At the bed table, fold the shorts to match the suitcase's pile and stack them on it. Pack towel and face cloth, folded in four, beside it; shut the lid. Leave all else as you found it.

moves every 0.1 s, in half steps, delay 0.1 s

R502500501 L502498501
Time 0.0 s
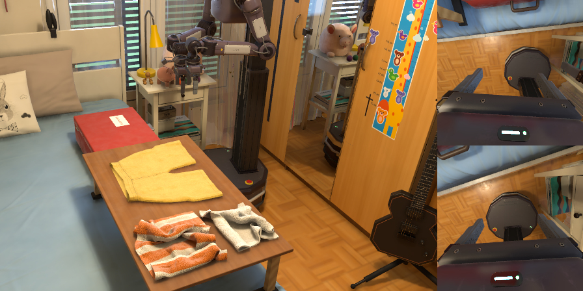C529 R460734822500600500469500595110e491669895 L479711769500600500468500595110e565663795

B501501503
R502498501 B503503510
B506506520
B509510531
B511513541
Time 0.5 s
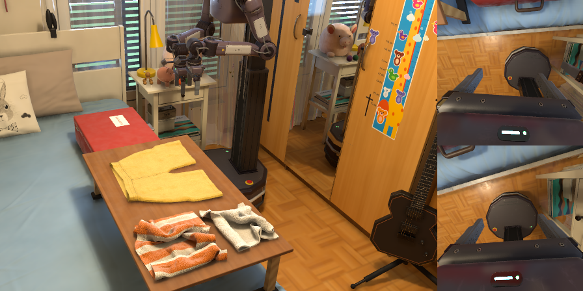C529 R460734817500600500465500593110e489669892 L481711764500600500464500593110e566663794

B514516549
B516519556
B517521563
B518523569
B520524574
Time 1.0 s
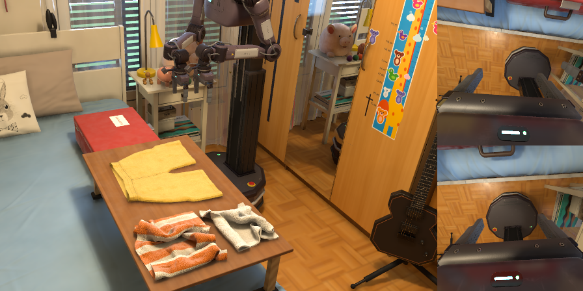C529 R463734790500600500446500584110e477669871 L495711743500600500446500584110e571663790

B521525577
B521526579
B521526579
B520526578
B520525576
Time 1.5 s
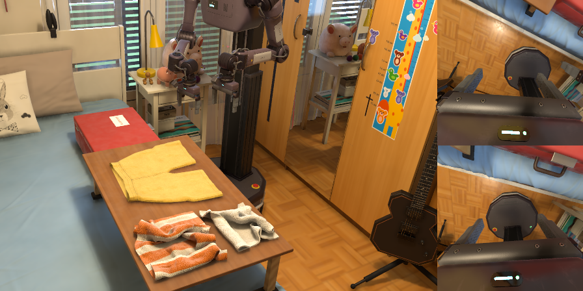C529 R479734751500600500421500562110e466669829 L524711716500600500421500562110e582663786

B519524572
B518522567
B517520561
B515517554
B512514546
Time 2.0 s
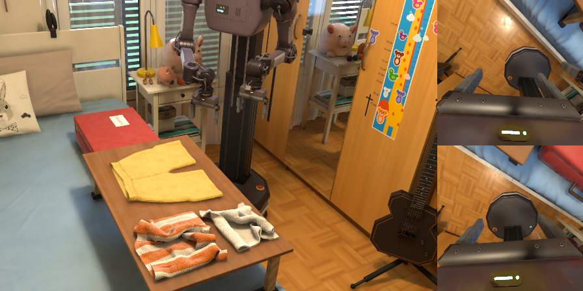C529 R498734728500600500409500542110e467669803 L550711704500600500409500542110e590663785

B510512537
B508509527
B505505517
B502502508
hold
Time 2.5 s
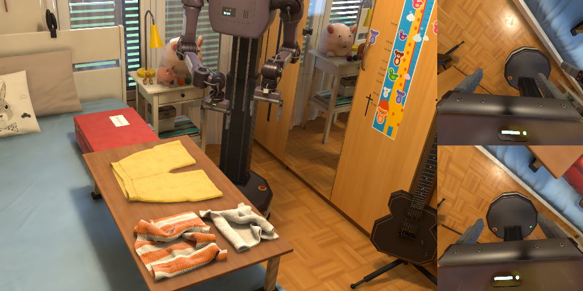C529 R509734718500600500405500532110e470669788 L563711701500600500405500532110e594663786

hold
hold
hold
hold
R499502502 L500502503
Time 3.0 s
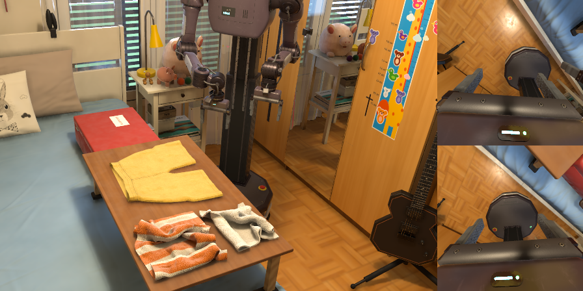C529 R509734718500600500405500532110e470669787 L563711701500600500405500532110e594663786

R499514502e500514500 L500514503e500516500
R500530503e503532500 L499530502e500534497
R500544503e497542498 L499542502e500542497
R499552502e486540492 L499550502e500542500
R499548502e489540495 L500548503e500542500
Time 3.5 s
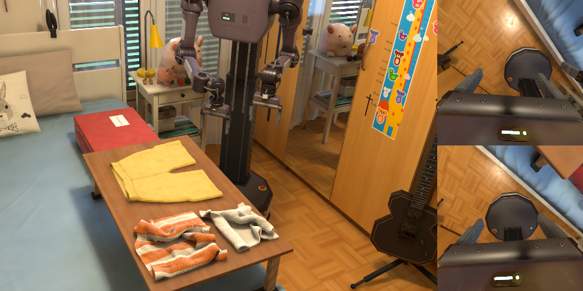C529 R509742718500600500405500532110e469675787 L563719701500600500405500532110e594668786

R499542502e497540498 L500542503e500542500
R502536501e503540500 L500536503e498542499
R502534501e506542502 L500534503e498542499
R502526501e520544507 L499526502e500542497
R499512502e515526506 L499512502
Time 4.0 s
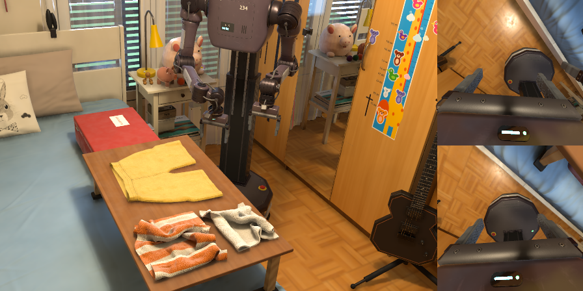C529 R509753718500600500405500532110e468686786 L563730701500600500405500532110e594680786

hold
hold
hold
hold
R508504506499498484496e496500517
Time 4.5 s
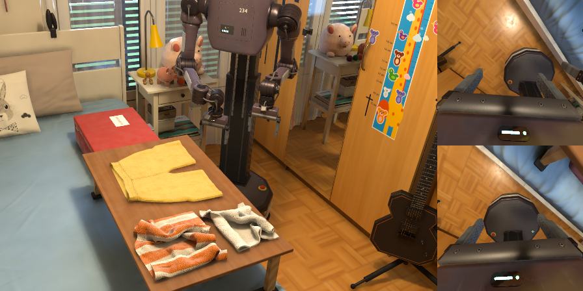C529 R509754718500600500405500532110e470689787 L563731701500600500405500532110e594683786

R516508512499496470493e490500532
R517508514497498463500e478498531
R518506513494498464500
R517506510491498464494
R517506510485500465492
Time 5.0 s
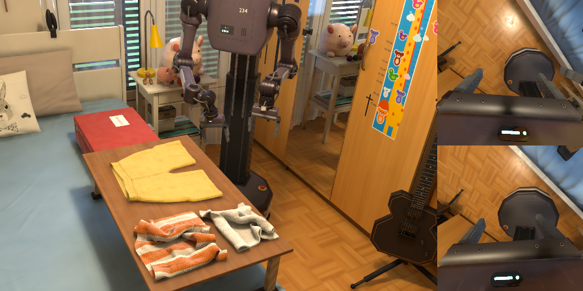C529 R513756721528596497408527529099e465689794 L563731701500600500405500532110e594683786

R520506509480502469500
R519504508475504473496
R511504508473506476500
R500506507469508481496
R481506506466510486500
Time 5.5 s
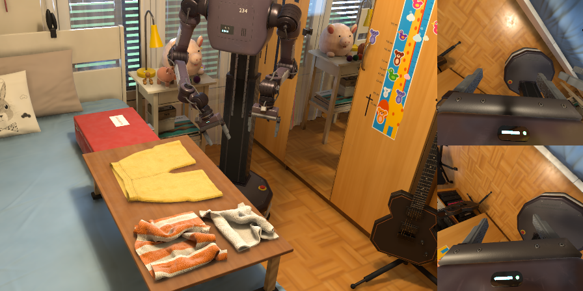C529 R517757723551583477420556523087e458686809 L563731701500600500405500532110e594683785

R463504508465512490496
R454504509466514496500
R455506508466516503497
R460506508467516509500
R460506508469516512496
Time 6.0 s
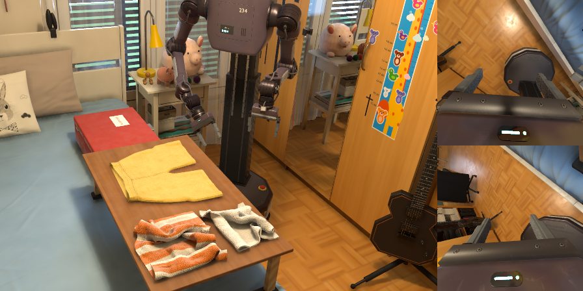C529 R507759724549568446424564512080e454678826 L562731701500600500405500532110e594683785

R458506507473518518500
R460506508475518521497
R460504511477516523500
R458504514480516525497
R452504520482516529500
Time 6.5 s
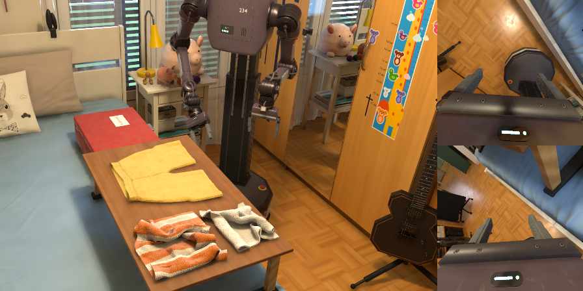C529 R495760727528560425415552510070e458673836 L563731701500600501405500532110e594683785

R449506523485516531500
R451506524488516531500
R454504524491516533495
R455502522493514534500
R457504523496512534500
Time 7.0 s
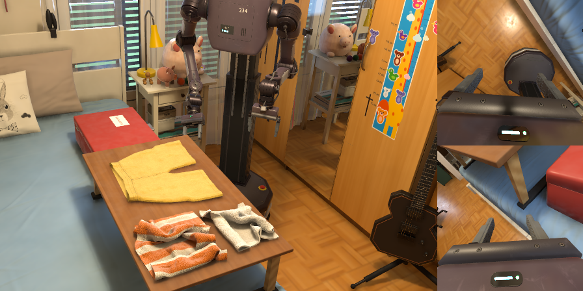C529 R482762733499555416405526518065e465670842 L563731701500600500405500532110e594683785

R456504520497512535500
R458504522500512534495
R459502520502512536500
R459502520505512535500
R461502521505512535500
